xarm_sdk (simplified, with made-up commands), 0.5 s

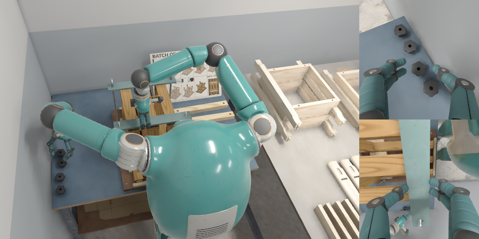R 251 160 355, -2 -2 -100, -100 0 2, 40, tips 0 -30 145, 12 27 146, -12 27 146. L 341 554 84, -48 29 -83, 51 86 0, 53, tips 0 36 145, 12 -35 146, -12 -34 147. Base. Camera -584 284 1360, 62 -21 -76, -25 -97 7
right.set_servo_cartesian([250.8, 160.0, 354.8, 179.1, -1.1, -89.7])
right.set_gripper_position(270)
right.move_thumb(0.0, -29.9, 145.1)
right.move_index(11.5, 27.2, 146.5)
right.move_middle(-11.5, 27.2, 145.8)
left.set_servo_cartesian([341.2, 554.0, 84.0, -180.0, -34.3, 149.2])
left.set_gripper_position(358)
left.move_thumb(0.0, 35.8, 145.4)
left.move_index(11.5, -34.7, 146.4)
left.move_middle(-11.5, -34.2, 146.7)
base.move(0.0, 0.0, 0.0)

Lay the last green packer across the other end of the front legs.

right.set_servo_cartesian([251.7, 160.9, 352.4, 179.1, -1.1, -89.7])
right.set_gripper_position(169)
right.move_thumb(0.0, -6.0, 137.1)
right.move_index(11.5, 8.2, 140.5)
right.move_middle(-11.5, 10.4, 141.5)
left.set_servo_cartesian([341.2, 553.8, 84.3, -180.0, -34.3, 149.2])
left.set_gripper_position(361)
left.move_thumb(0.0, 35.9, 145.4)
left.move_index(11.5, -35.2, 146.4)
left.move_middle(-11.5, -34.5, 146.7)
base.move(-0.1, 0.1, 0.0)
